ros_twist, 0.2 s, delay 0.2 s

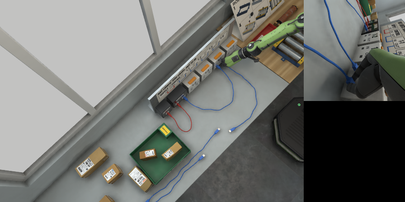R 298 -707 44, -3 -59 -81, 100 -9 2, 2, tips 19 36 124, 16 61 126, 7 45 62, -10 43 56. Base. Camera 1021 -278 1621, -13 -34 -93, -72 68 -15

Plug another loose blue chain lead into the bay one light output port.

twist: {linear: {x: -0.002, y: -0.001, z: 0.000}, angular: {x: 0.00, y: 0.00, z: 0.00}}
gripper: {position: 0.009}
thumb: {thumb_x: 0.000, thumb_y: -0.006, thumb_z: 0.000}
index: {index_x: -0.003, index_y: 0.009, index_z: 0.001}
middle: {middle_x: 0.000, middle_y: 0.000, middle_z: 0.000}
ring: {ring_x: 0.000, ring_y: 0.000, ring_z: 0.000}
cmd_vel: {linear: {x: 0.000, y: 0.000}, angular: {z: 0.00}}
